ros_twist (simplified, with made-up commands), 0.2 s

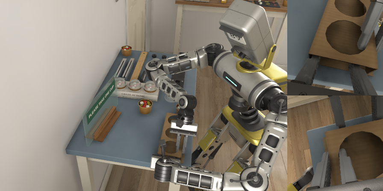R 359 68 32, 28 41 -87, 83 -55 0, 15. L 427 75 17, -43 -68 -60, -84 54 0, 50. Base. Camera 807 725 909, -30 -74 -60, -93 37 2

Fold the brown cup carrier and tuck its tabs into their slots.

right_twist: {linear: {x: 0.001, y: -0.003, z: 0.000}, angular: {x: -0.01, y: -0.03, z: 0.00}}
right_gripper: {position: 0.030}
left_twist: {linear: {x: 0.000, y: 0.000, z: 0.000}, angular: {x: 0.00, y: 0.00, z: 0.00}}
left_gripper: {position: 0.050}
cmd_vel: {linear: {x: 0.000, y: 0.000}, angular: {z: 0.00}}
